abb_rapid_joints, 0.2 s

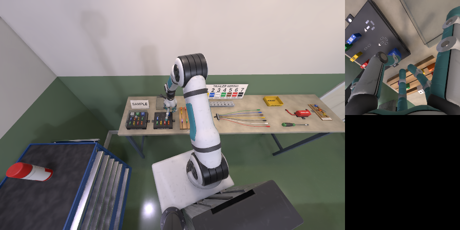R joints 3 42 101 0 37 105, 599 -26 936, 0 0 -100, -32 -95 0, 26, tips 0 -21 146, 112 -37 130, 12 17 147, -12 16 146, -112 -36 130. Torso joints 787. Base. Camera 12 163 1723, 55 -19 -81, -33 -94 0
MoveAbsJ [2.9,42.2,101.2,0.1,36.8,105.4], vmax, fine, tool0;
g_MoveTo 25.5;
Set_thumb [0.0,-20.9,146.1];
Set_index [112.4,-36.7,129.6];
Set_middle [12.3,17.0,146.6];
Set_ring [-12.0,16.5,146.5];
Set_little [-111.8,-35.9,129.9];
Set_torso [786.8];
Set_base [0.0,0.0,0.0];

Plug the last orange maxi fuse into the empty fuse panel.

MoveAbsJ [7.8,43.8,98.0,-0.1,38.3,101.1], vmax, fine, tool0;
g_MoveTo 25.8;
Set_thumb [0.0,-21.3,145.8];
Set_index [112.4,-36.6,129.7];
Set_middle [11.9,17.0,146.3];
Set_ring [-12.1,16.6,146.4];
Set_little [-112.5,-36.0,129.2];
